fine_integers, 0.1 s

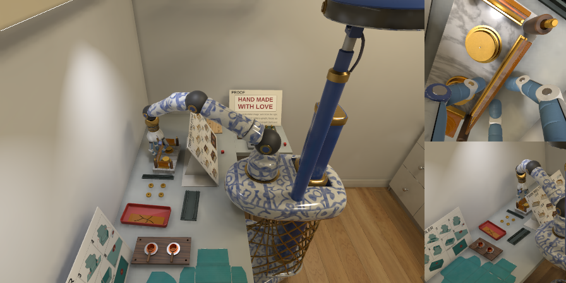R 588 -257 67, -5 0 -100, 100 -6 -5, 30, tips 0 -23 146, 20 12 147, -20 12 147. Base. Camera 308 827 993, -1 -78 -62, -100 1 1
58789,-25654,6728,-22637,-21262,631,3030,0,-2322,14633,1989,1179,14687,-1986,1182,14662,0,0,0

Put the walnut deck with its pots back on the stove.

58802,-25656,7499,-22637,-21261,631,3065,0,-2299,14646,2028,1189,14700,-2003,1184,14658,5,-6,-3
